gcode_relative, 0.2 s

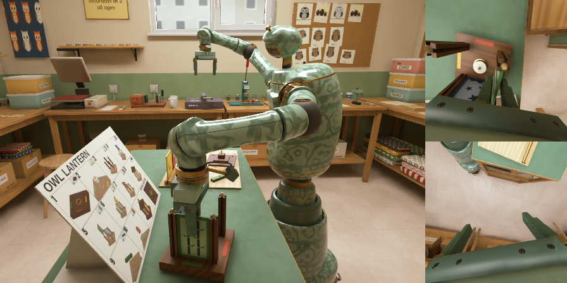R 504 -341 396, 1 2 -100, 82 57 2, 110. L 389 700 116, 0 0 -100, 12 99 0, 20. Base. Camera 289 1186 481, 11 -94 -31, -99 -11 0

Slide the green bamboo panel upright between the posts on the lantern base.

T2 G91 G1 X0.0 Y0.0 Z0.0 A0.0 B0.0 C0.0 S28.2
